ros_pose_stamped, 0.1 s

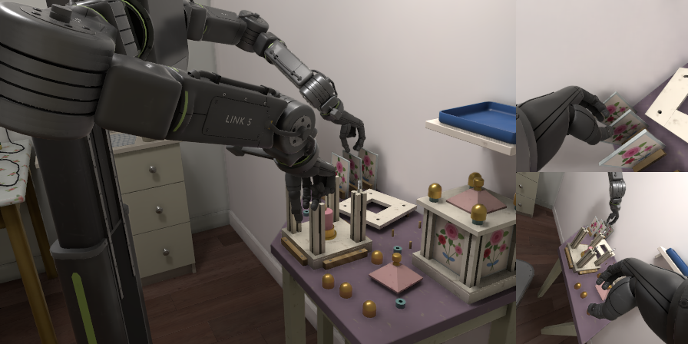R 367 -218 220, 0 0 -100, 43 90 0, 33, tips 13 16 105, 20 62 105, 5 62 105, -8 34 56, -17 33 50. L 515 321 132, 4 2 -100, -89 -46 -4, 16, tips 13 -25 104, 20 -54 105, 5 -54 105, -8 -34 55, -18 -33 50. Base. Camera 352 -877 555, -8 92 -37, 100 6 -6
right_pose: {position: {x: 0.3668, y: -0.2183, z: 0.2198}, orientation: {x: 0.218, y: 0.976, z: 0.001, w: 0.001}}
right_gripper: {position: 0.0328}
right_thumb: {thumb_x: 0.0126, thumb_y: 0.0163, thumb_z: 0.1046}
right_index: {index_x: 0.0200, index_y: 0.0618, index_z: 0.1055}
right_middle: {middle_x: 0.0053, middle_y: 0.0616, middle_z: 0.1049}
right_ring: {ring_x: -0.0080, ring_y: 0.0341, ring_z: 0.0558}
right_little: {little_x: -0.0175, little_y: 0.0332, little_z: 0.0501}
left_pose: {position: {x: 0.5149, y: 0.3211, z: 0.1318}, orientation: {x: -0.853, y: 0.522, z: -0.010, w: 0.018}}
left_gripper: {position: 0.0160}
left_thumb: {thumb_x: 0.0129, thumb_y: -0.0250, thumb_z: 0.1041}
left_index: {index_x: 0.0200, index_y: -0.0536, index_z: 0.1054}
left_middle: {middle_x: 0.0054, middle_y: -0.0535, middle_z: 0.1055}
left_ring: {ring_x: -0.0082, ring_y: -0.0339, ring_z: 0.0554}
left_little: {little_x: -0.0181, little_y: -0.0328, little_z: 0.0500}
base: {forward: 0.0000, left: 0.0000, turn_left: 0.000}

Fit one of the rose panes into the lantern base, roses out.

right_pose: {position: {x: 0.3669, y: -0.2182, z: 0.2198}, orientation: {x: 0.218, y: 0.976, z: 0.002, w: 0.001}}
right_gripper: {position: 0.0325}
right_thumb: {thumb_x: 0.0126, thumb_y: 0.0164, thumb_z: 0.1046}
right_index: {index_x: 0.0200, index_y: 0.0616, index_z: 0.1054}
right_middle: {middle_x: 0.0053, middle_y: 0.0615, middle_z: 0.1049}
right_little: {little_x: -0.0173, little_y: 0.0332, little_z: 0.0502}
left_pose: {position: {x: 0.5145, y: 0.3212, z: 0.1111}, orientation: {x: -0.853, y: 0.522, z: -0.010, w: 0.018}}
left_gripper: {position: 0.0159}
left_thumb: {thumb_x: 0.0129, thumb_y: -0.0256, thumb_z: 0.1040}
left_index: {index_x: 0.0202, index_y: -0.0535, index_z: 0.1055}
left_middle: {middle_x: 0.0054, middle_y: -0.0537, middle_z: 0.1050}
left_ring: {ring_x: -0.0090, ring_y: -0.0341, ring_z: 0.0555}
left_little: {little_x: -0.0179, little_y: -0.0328, little_z: 0.0493}
base: {forward: 0.0001, left: 0.0001, turn_left: 0.000}
